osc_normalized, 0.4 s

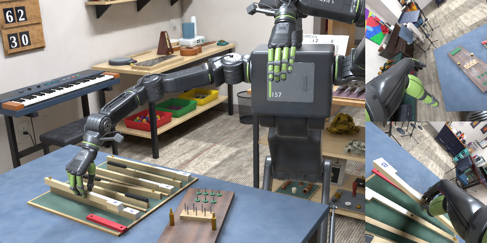R 575 -583 881, 0 0 -100, 97 -26 0, 9, tips 15 34 125, 21 59 127, 3 57 125, -10 40 66, -21 39 60. L 427 -4 1251, 0 0 -100, -100 0 0, 96, tips 15 12 123, 21 -106 124, 4 -106 125, -13 -107 122, -28 -104 102. Base. Camera 1752 185 1556, -89 -32 -32, -32 94 -5

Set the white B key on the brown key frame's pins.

[-0.002, -0.003, 0.120, 0.000, 0.000, 0.000, 1.00, -0.003, -0.001, 0.000, 0.000, 0.000, 0.000, 0.004, 0.015, 0.007, 0.000, 0.000, 0.000, 0.000, 0.000, 0.000, 0.000, 0.000, 0.000, 0.000, 0.000, 0.000, -1.00, 0.000, 0.000, 0.000, 0.000, 0.000, 0.000, 0.000, 0.000, 0.000, 0.000, 0.000, 0.000, 0.000, 0.000, 0.000, 0.000, 0.000, 0.000]
